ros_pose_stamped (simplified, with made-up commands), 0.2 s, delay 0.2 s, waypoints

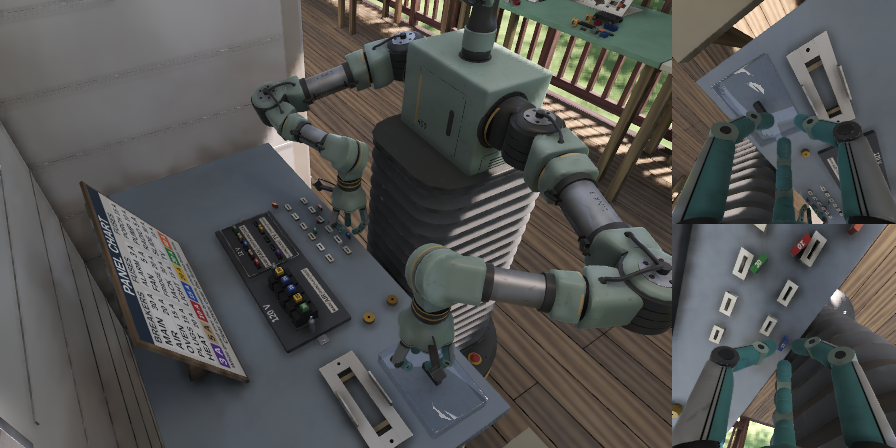R 291 -63 43, 0 0 -100, -100 -10 0, 21, tips 0 -18 147, 16 10 146, -16 9 146. L 403 398 160, 0 0 -100, 100 7 0, 27, tips 0 22 147, 19 -11 147, -19 -11 147. Base. Camera 726 704 901, -33 -64 -69, -89 46 -1
right_pose: {position: {x: 0.2913, y: -0.0629, z: 0.0431}, orientation: {x: 0.740, y: -0.672, z: -0.001, w: 0.000}}
right_gripper: {position: 0.0213}
right_thumb: {thumb_x: 0.0000, thumb_y: -0.0183, thumb_z: 0.1465}
right_index: {index_x: 0.0164, index_y: 0.0096, index_z: 0.1463}
right_middle: {middle_x: -0.0160, middle_y: 0.0095, middle_z: 0.1463}
left_pose: {position: {x: 0.4031, y: 0.3982, z: 0.1598}, orientation: {x: 0.681, y: 0.732, z: 0.000, w: 0.002}}
left_gripper: {position: 0.0274}
left_thumb: {thumb_x: 0.0000, thumb_y: 0.0219, thumb_z: 0.1465}
left_index: {index_x: 0.0191, index_y: -0.0105, index_z: 0.1470}
left_middle: {middle_x: -0.0186, middle_y: -0.0106, middle_z: 0.1468}
base: {forward: 0.0000, left: 0.0000, turn_left: 0.000}

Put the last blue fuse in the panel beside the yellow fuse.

right_pose: {position: {x: 0.2893, y: -0.0617, z: 0.0398}, orientation: {x: 0.741, y: -0.672, z: -0.003, w: 0.000}}
right_gripper: {position: 0.0220}
right_thumb: {thumb_x: 0.0000, thumb_y: -0.0188, thumb_z: 0.1465}
right_index: {index_x: 0.0168, index_y: 0.0095, index_z: 0.1464}
right_middle: {middle_x: -0.0164, middle_y: 0.0091, middle_z: 0.1466}
left_pose: {position: {x: 0.4030, y: 0.3981, z: 0.1602}, orientation: {x: 0.681, y: 0.732, z: 0.002, w: 0.003}}
left_gripper: {position: 0.0267}
left_thumb: {thumb_x: 0.0000, thumb_y: 0.0220, thumb_z: 0.1465}
left_index: {index_x: 0.0180, index_y: -0.0096, index_z: 0.1461}
left_middle: {middle_x: -0.0186, middle_y: -0.0097, middle_z: 0.1460}
base: {forward: 0.0001, left: 0.0003, turn_left: 0.001}
